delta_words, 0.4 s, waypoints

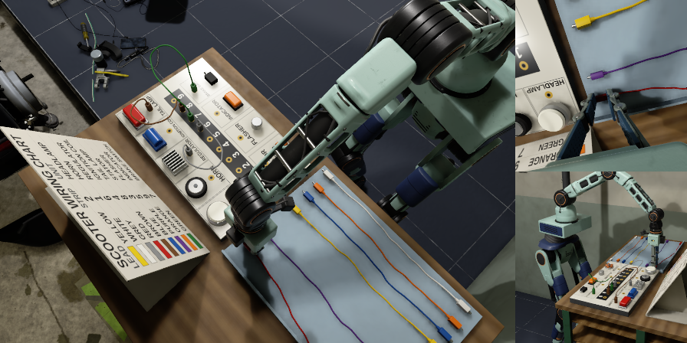R -10 904 224, -1 100 -1, 66 0 -75, 26. Base. Camera 945, 1 91 41, 100 -1 0

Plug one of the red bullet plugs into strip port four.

R up 4 tipaway 0 open 14
